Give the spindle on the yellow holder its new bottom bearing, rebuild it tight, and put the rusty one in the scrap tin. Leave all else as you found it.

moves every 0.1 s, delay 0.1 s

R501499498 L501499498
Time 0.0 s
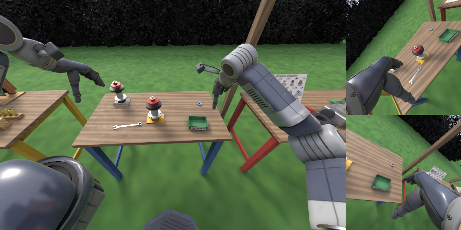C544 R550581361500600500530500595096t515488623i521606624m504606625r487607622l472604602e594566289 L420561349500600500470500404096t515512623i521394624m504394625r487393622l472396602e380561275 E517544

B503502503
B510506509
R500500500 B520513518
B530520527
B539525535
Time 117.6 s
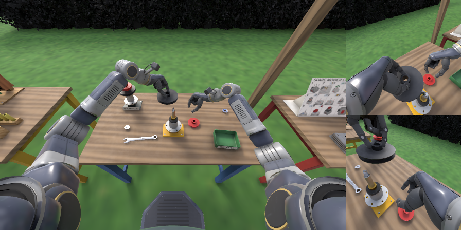C551 R526625368454586479459500591011t516528623i517563623m507544572r490540564l479539558e591605287 L491601376547587486473499404013t515473624i515433625m506455563r489458556l478458551e410586303 E500550

R462501481m500500502r500500502 L479521536501488500500e507502503
R462509481i499507501 L482530531501489500500e508507501
R467512484t500498500 L487539523501493500500e509512500
R474511487500500501500 L491544516e511516498
R480511489 L496547508e511518496
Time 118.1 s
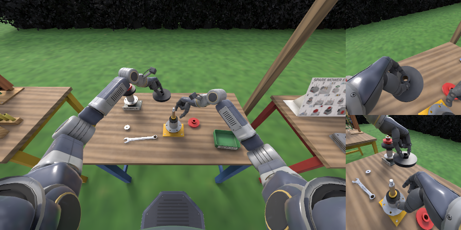C550 R508627360452585478459500591029t515517624i515577626m506544574r490540566l478539559e586609287 L482617394548587495490500401013t515473624i515433625m506455563r489458556l478458551e414588304 E500550

R484510491 L498548502e511519495
R491506494 L500549499e511519494
L500549498e513518495
L500546498500499500500e514516496
L500542499e515513498
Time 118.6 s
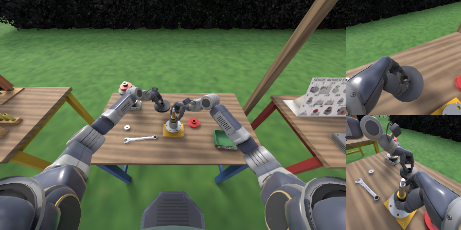C550 R502631357452585478459500591029t515517624i515577626m506544574r490540566l478539559e584612285 L481645396548587495490500401013t515473624i515433625m506455563r489458556l478458551e420599301 E500550

L500532499e513509500
L500522498e510505500
L500512499
R500499498 L500508498
L500503498
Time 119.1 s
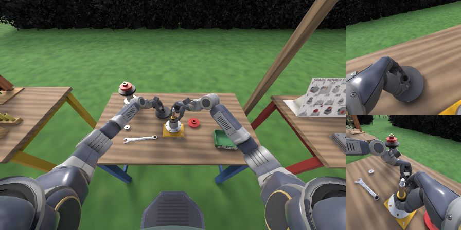C551 R502631357452585478459500591029t515517624i515577626m506544574r490540566l478539559e584612285 L481660396549587495490500400013t515473624i515433625m506455563r489458556l478458551e425604300 E500550

hold
hold
R500500499t500505500i500494500 L500501498t504475492i504525491
R500500499t500506500 Lt501491498i501509498
Ri500493500 Lt500501500i500499500
Rt500504500i500493500 L500498498t499502500i499498500
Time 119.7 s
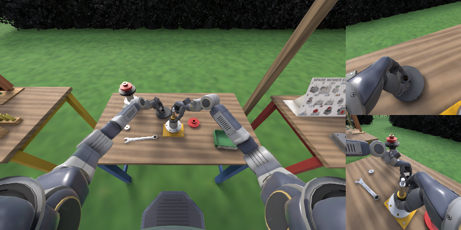C550 R502631357452585478459500591023t515520624i515573626m506544574r490540566l478539559e584612286 L481661396549587495490500400014t516473624i516433626m506455563r489458556l478458551e426604300 E500550

Rt500504500i500493500 L500488499t500503500i500497500
R500500499t500504500i500493500 L500476499t500504500i500497500
Rt500504500i501493500 L500472499t500511500i500490500m500501505r500500503l501502504
Rt500504499i501494498 L500477498t500509500i500493500m500500506r500501504l500501503
Rt501511497i502487495m500500498r500501498l500500498 L500486499t500506500m500500506r500502507l501502506
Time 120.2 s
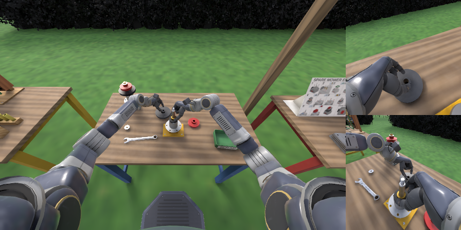C550 R502631357452585478459500591015t515525625i515565626m506544574r490540566l478539559e583612285 L481653396548587495490500400023t515479624i516427626m506456564r489458556l478459551e423602300 E500550

Rt502518495i503480493m500500497r500500497l501500497 Lt500501500m500500506r500500504l500501503
Rt502519495i503479493m500500497r500500497 Lm500501505r500500504l500500503
Rt502519495m500500497r500500497l501501497 L500499498i499499500l500500502
Rm500500497r500500497 Lr500500502
Rt502519494m500500497r500500497l500500498 Lm500500501r500500502
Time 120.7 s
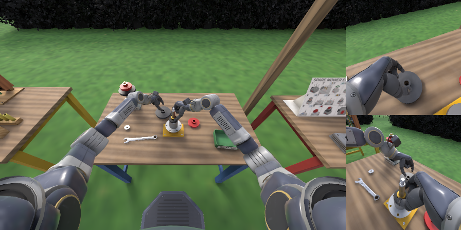C550 R502631357452585478459500591013t515526624i515564626m507544571r490540563l479540556e583612285 L481650396548587495490500400030t515485624i516422626m506457573r490459564l478460557e422601300 E500550

Rm500500497r500500497l500500498 Ll501500501
Lt500503501i501496501m500500505
Rm500500497r500501497l500501498 Lt500511501i503487501m499496521
Lt500520500i505479500m498475542r500501500
Rm500500497l500501498 Lt500523498i506479498m500451543
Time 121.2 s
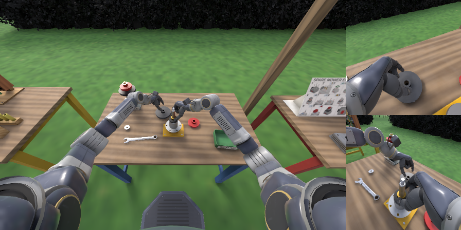C550 R502631357452585478459500591013t515527624i515564626m507544567r490540558l479540553e584612285 L481650396548587495490500400037t515489625i516416627m506457582r490459566l479461559e422602300 E500550

Rm500500497r499501499 Li506486497m501443527
Lt500509498m502463508r500500501
Lm501481500
Rm500501500r500502499l500501500
Lm500497500
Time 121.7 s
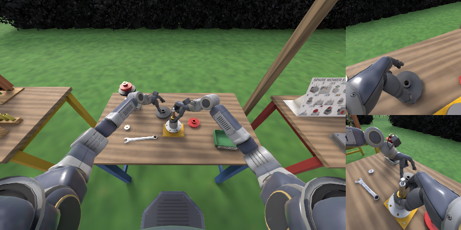C550 R502631357452585478459500591013t515527624i515564626m507544563r490542557l478541551e584612285 L481650396548587495490500400096t515512623i523397625m506397625r490460566l479460559e422602300 E500550

hold
hold
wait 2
R500490499 L497492486499502495500t500490501i501507500m500509500
R500480499 L493484473498504490500i501510500m500513500e480511481
R499470499 L489478464498505486500t500492501i500510500m500513500e477515474
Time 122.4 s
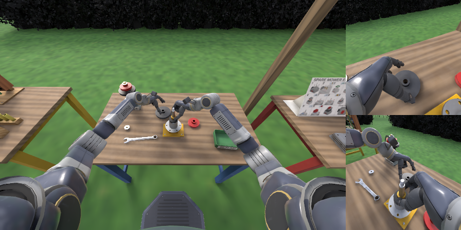C551 R502629357451585478459500591013t515527624i515564626m507545563r490543556l478542551e583612286 L480648392553585493488499401092t515507624i524402626m506399625r490460566l479460559e420603298 E500550

R499463499 L488476459497507483500t500494500i500503499m500506500e480518470
R500460499 L489476459497507482500t500495501m500501501e486518469
R501461499 L492478460497507483500t500488501i500503500m500503500r500500498l500500499
R502462502 L498483464497507484500t500496500i500502500m500502500r500500499l500501500
R504465508500501500500 L506490468497506487500t500491500i500506500m500506499r500500498l500500499
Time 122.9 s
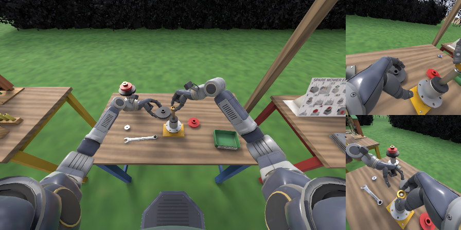C550 R502609358452585478459500591013t515526624i515564626m507545563r490543556l478542551e586604293 L476635372574565483477500403070t515495625i524409625m506409625r490460565l478461559e410612282 E500550

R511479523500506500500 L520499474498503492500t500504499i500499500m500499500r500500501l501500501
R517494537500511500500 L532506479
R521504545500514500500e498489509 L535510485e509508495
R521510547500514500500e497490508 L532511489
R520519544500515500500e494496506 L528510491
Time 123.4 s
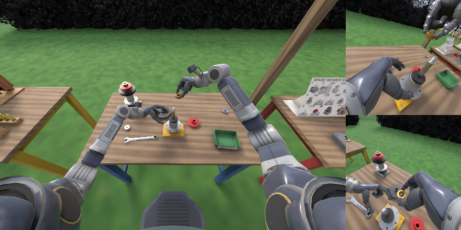C550 R509603376449585486474500597013t515526624i515564626m507545563r490543556l478542551e585595300 L489637361579558478473500404073t515497624i524409625m506409625r490460566l479461559e414620274 E500550

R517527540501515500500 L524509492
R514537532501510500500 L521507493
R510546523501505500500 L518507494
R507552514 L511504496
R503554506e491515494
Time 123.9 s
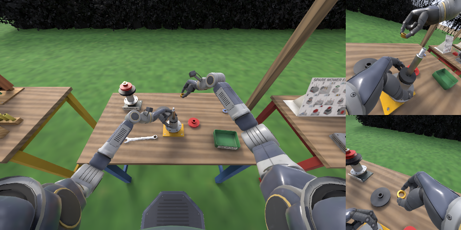C550 R517622394447585495492500600013t515527624i515564626m507545563r490543556l478542551e580597301 L500641357579557478473500404073t515497624i524409625m506409625r490460566l479461559e418622273 E500550

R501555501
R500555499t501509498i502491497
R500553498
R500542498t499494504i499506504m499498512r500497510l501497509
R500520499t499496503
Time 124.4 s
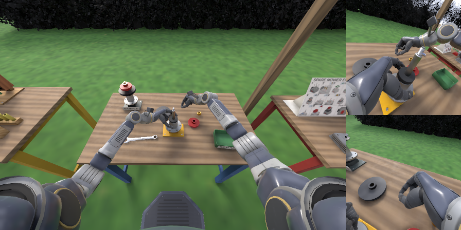C550 R518651395447585495492500600000t516539622i518550622m507545563r490543556l478542551e574606297 L501642357579557478473500404073t515497624i524409625m506409625r490460566l479461559e419622273 E500550

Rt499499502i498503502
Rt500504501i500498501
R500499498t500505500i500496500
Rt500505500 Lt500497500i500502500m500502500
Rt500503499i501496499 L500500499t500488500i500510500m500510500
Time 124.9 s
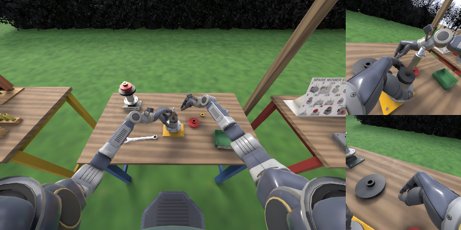C550 R518654395447585496492500600000t515539625i516552626m506543575r490540566l479539560e573607297 L501642357579557478473500404073t515497624i524409625m506409625r490460566l479461559e419622273 E500550

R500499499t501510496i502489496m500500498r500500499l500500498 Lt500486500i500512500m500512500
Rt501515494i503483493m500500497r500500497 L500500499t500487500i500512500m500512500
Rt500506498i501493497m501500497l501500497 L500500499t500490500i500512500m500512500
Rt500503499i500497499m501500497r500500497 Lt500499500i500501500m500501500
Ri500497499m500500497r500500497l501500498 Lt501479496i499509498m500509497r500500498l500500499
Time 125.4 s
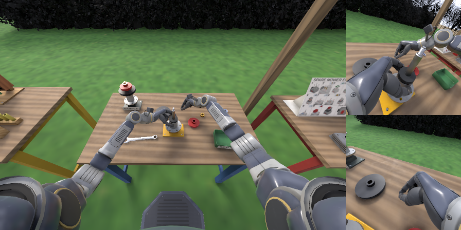C550 R518654395447585496492500600000t515540624i517551625m506543572r490540563l479539557e572607297 L501642357579557478474500404048t515485625i524422626m506422626r490460566l479461559e419622273 E500550

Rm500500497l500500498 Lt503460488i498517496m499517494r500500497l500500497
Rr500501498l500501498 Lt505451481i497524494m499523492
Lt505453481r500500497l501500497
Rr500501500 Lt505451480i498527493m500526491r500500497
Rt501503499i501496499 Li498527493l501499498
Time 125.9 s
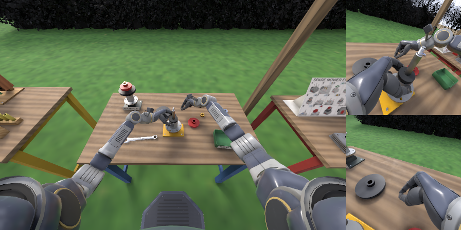C550 R518654395447585496492500600000t515540624i517551626m507543568r490541560l479540555e572607297 L501642357579557478473500404045t515482624i523422625m506422625r490460562l479461556e419622273 E500550

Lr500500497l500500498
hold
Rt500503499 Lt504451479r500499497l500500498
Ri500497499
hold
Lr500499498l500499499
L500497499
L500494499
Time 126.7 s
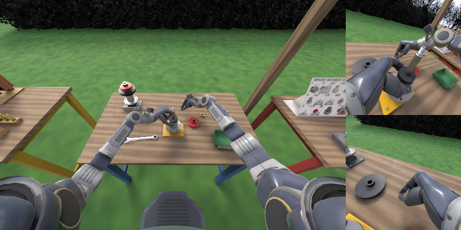C550 R518654395447585496492500600000t515539624i517550625m507543568r490541560l479540555e572607297 L501642357579558478473500404045t516483624i524423625m507423625r490458557l478460552e419622273 E500550

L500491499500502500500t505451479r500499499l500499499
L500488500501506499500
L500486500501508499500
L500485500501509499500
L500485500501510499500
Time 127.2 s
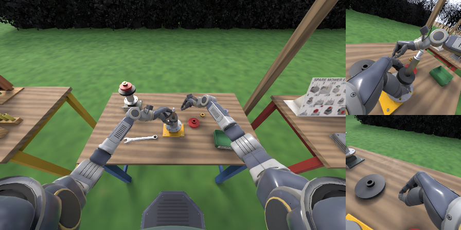C551 R518654395447585496492500600000t515539624i517550625m507543568r490541560l479540555e573607296 L501639356576558471465499406045t512483624i524424625m506422625r490457556l478458551e418620276 E500550

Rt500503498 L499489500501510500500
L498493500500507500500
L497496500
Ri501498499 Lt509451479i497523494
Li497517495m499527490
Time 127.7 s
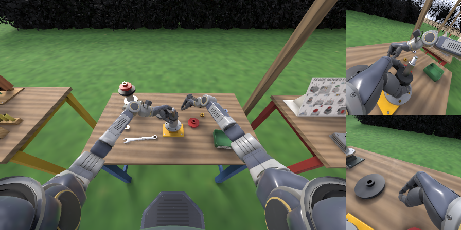C550 R518654395447585496492500600000t515538623i517550625m507543568r490541560l479540555e572607297 L501635356572557462453500412041t513481624i525429625m506421625r490457556l478458551e418616283 E500550

Ri500499499 L496498501
Rt500499500i499506501m500500501r500500501l500500501 L498494500501501500500t508455481i497516495m500526490
Rt500485501i498522503m500500503r500500502l500500502 L500488499500504500500t508456482i497516496m500526491
Rt500472501i498533503m500500505r500499505 L500478499500504500500t508457483i497515496m501525491
Rt500472500i498534501m500500505r500499505l500500502 L499468499t507458484i497517495m501524492
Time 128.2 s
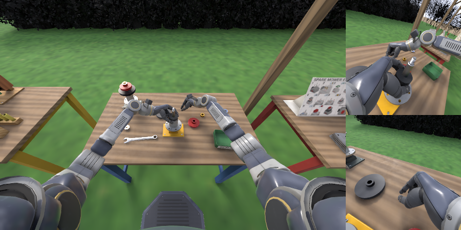C551 R518654395447585496492500600006t514530624i517558627m507543570r490541562l479540556e572607296 L502634355570558459450499414041t511481624i524430625m504421626r490457556l478458551e418615284 E500550

Ri499526498r500499503 L498463499m501523492e491486511
Rt500493499i499515497l500500502 L498464500t505459485i497516496e491484512
R504495491500497500500i500504497 L498463500e493484512
R507488479500492500500 L498462500e494485512
R512483467500488500500t500501500i500498499l500499501 L499462499e495484513
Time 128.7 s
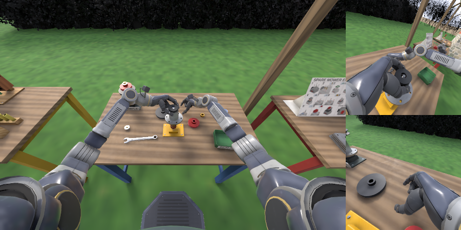C551 R519653393447585494489500599043t514507624i515587626m507543574r490540566l478540558e574608296 L502615356571558459450500414041t512481624i524429625m504421626r490457556l478458551e414609289 E500550

R515479459500484500500 L500461498e495483513
R513480457500482500500i500499500 L500461498e496482513
R506483460500482500500 L499462499e497482513
R492491464499487500500 L490468502500498500500e494485508
R479499468 L477476506500496500500e490489501
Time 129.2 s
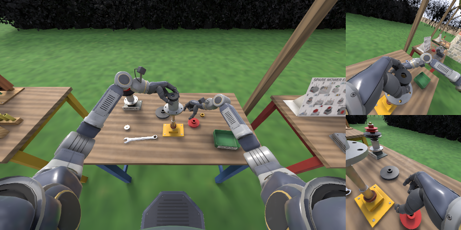C550 R524644372451585480461499592041t514508624i515585626m507543574r490540566l478539559e583612286 L501594356571558459450500414041t512481624i524429625m504421626r490457556l478458551e411600296 E500550

R469506472 L463488510500494499500t505460486e486495493
R465509478 L454500512500492499500
R468511483 L451509513500491500500
R474511487 L452513513500490500500
R480510490 L457520512500491500500e490508483
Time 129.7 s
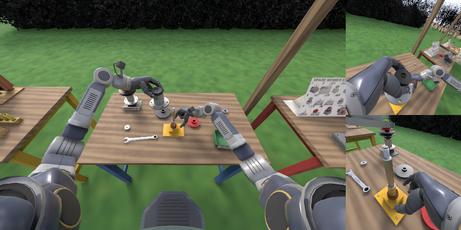C550 R508648360452585478459500591041t514508624i515585626m507543574r490540566l478539559e581618280 L480593364576557469462500407041t511481624i524430625m504421626r490457556l478458551e405599291 E500550

R484510491 L462528510500491501500
R490507494 L471537507500494501500
L479544505
L488547503
R501499499 L495549501e509514492
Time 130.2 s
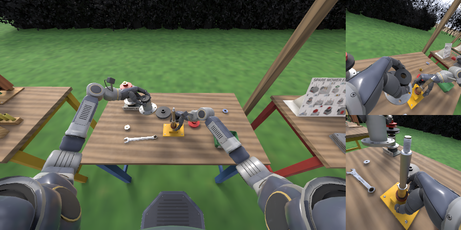C550 R502652357452585478459500591041t514508624i515585626m507543574r490540566l478539559e577621278 L463613369579557477473500404041t511482624i524430625m504421626r490457556l478458551e403606282 E500550

L500550499e510513493
L500549499e512513495
L501548499e513511497
L500546499e512508499
L500537499e510505501
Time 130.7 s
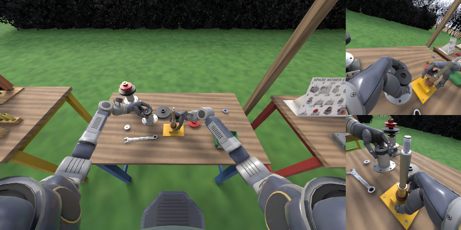C550 R502652357452585478459500591041t514508624i515585626m507543574r490540566l478539559e577621278 L462640369579557477472500404041t511481624i524430625m504421626r490457556l478458551e409614279 E500550

L500526499e507503502
L501516499e505501502
L500511499e504500502
L500507498e502500502
Lt507459485i498514496m501522493e501500501
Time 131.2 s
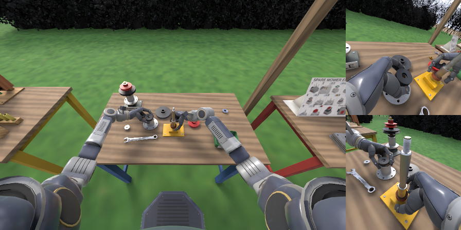C550 R502652358452585478459500591041t514508624i515585626m507543574r490540566l478539559e577621279 L462652370579557478472501404041t510482624i524431625m505422625r490457556l478458551e413616280 E500550

hold
hold
hold
hold
L500499499500500500500
hold
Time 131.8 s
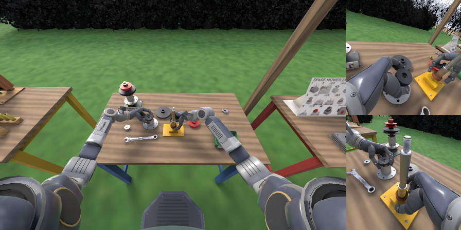C550 R502652358452585478459500591041t514508624i515585626m507543574r490540566l478539559e577620279 L462652370579557478473501404041t511482624i525430624m505421625r490457556l478458551e413616280 E500550

hold
L500499499t508459485
L500498499500500500500
hold
hold
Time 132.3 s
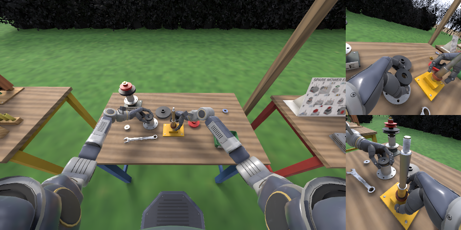C550 R502652357452585478459500591041t514508624i515585626m507543574r490540566l478539559e577620278 L462651370579557479473502404041t510482624i525430625m505421625r490457556l478458551e413616279 E500550

hold
L500498499500500500500
hold
hold
Lt509459485
Rt501502501 Lt509460487m500521494
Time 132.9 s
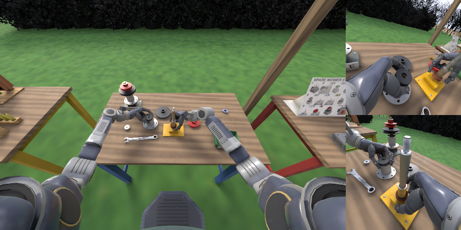C550 R502652357452585478459500591041t514508624i515585626m507543574r490540566l478539559e577620278 L462651370579557479473502404041t511482624i525430625m505421625r490457556l478458551e413616279 E500550

Rt501510501i500492500 L501499499t504480496i498507499m500510498
R501500499t500512501i500489500 Lt499500500i500500501m501500500
Rt500510500i500489500 Lt499501500i500499500m500498500
Rt500509500i500487500 Lt500502500i500497500m500497500
Rt500509500i500487500 L500497499499500501500t501503500i500496500m500497500
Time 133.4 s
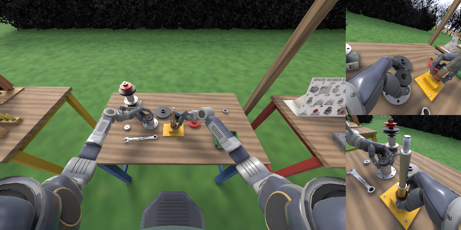C550 R502652357452585478459500591024t515519625i515574626m507543574r490540566l478539559e577621278 L462651370579557479473502404045t510485624i525429625m505419626r490457556l478458551e413616279 E500550

Rt500499500i500492500 L498493499498500501500t502509499i500490500m500492500r500501502l500501502
Rt501509498i502489497m500500499r500500499l501500499 L497490499t503515500i499482500m501485500r500501504l500501503
Rt502520494i503481493m500500497r500500497l501500497 L498488500t503515500i499481500m501485500r500503505l501503504
Rt502527492i504475491 L499490500t503509500m501492499r500501506l501501505
Rm500500497r500500497l501500497 Lt502503500m501500500
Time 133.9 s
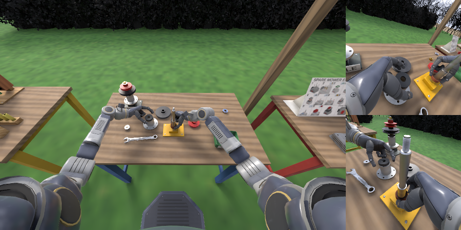C550 R502652357452585478459500591021t515521624i515570625m507543572r490540564l479539557e577620278 L461647370579557478473500404079t513500624i524408625m506403626r490460561l478461555e412615279 E500550

R501499499t502527492i503473491m500500497r500500497l501500498 Lt501500500m500503500r500499503l500500503
Ri503473491m500500497l500500498 Lr500500502
Rm500500497r500500497l500500498 Lr500500502l500500502
hold
Rm500500497r500501497l500501498
hold
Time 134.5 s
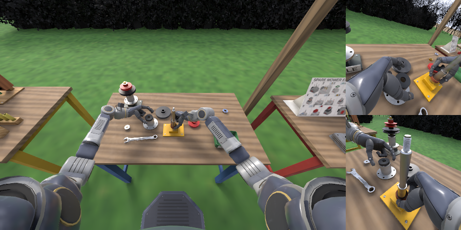C550 R502652357452585478459500591020t515522624i515570625m507543567r491540559l479540553e577621278 L461647370579557478473500404081t515501624i524406625m506405625r490459566l478461559e412615279 E500550

Rm500500497l500501498
Rr499501499
hold
Rm500501499r499501499l500501499
R501499500500499500500
R500499500500494500500
R499499500500489500500m500501499r500502499
R499499500500486500500
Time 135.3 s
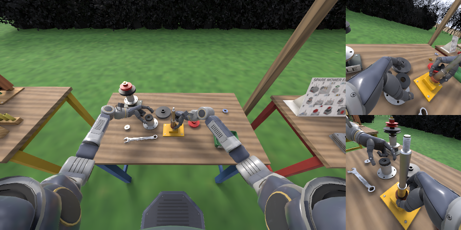C550 R502652358453585476455500589021t515522624i515570625m507544563r490541556l478542551e577620280 L461647370579557478473500404081t515501624i524406625m506405625r490459566l478461559e412615279 E500550

R499499500500487500500
R499497499500492500500
R500495498
hold
hold
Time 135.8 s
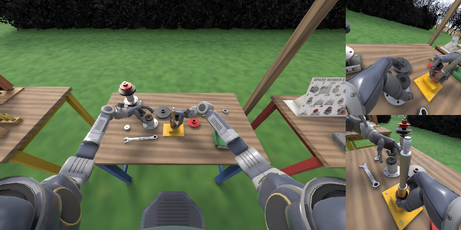C550 R502651357458585468440500580021t515521624i515570625m507545563r490543556l478542551e577616285 L461647370579557478473500404081t515501624i524406625m506405625r490459566l478461559e412615279 E500550

hold
R500486499
R500473499
R500462499
R500458499e508486512
